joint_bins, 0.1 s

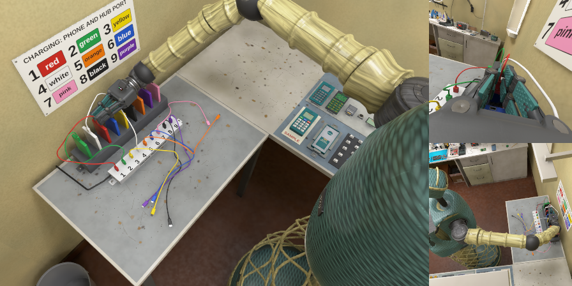R joints 90 36 41 69 49 -54 40, 915 -186 184, 33 93 -17, 94 -33 0, 11. Torso joints 807. Camera 382 350 1117, 11 -52 -84, -94 -32 7

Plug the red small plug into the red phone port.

128 128 128 128 128 128 128 4 128
